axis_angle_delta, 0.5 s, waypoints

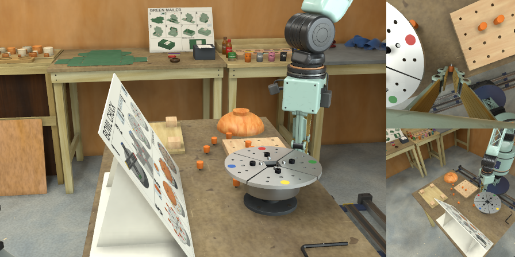R 736 238 23, 0 0 -100, -50 -87 0, 16. Base. Camera 1117 1251 507, -11 -94 -34, -99 11 -1

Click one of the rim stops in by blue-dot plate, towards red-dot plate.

position: 0.2 -0.1 2.6; rotation: 0.47 0.77 -0.43 3.8; gripper: 0.1
base: 0.0 0.0 0.0
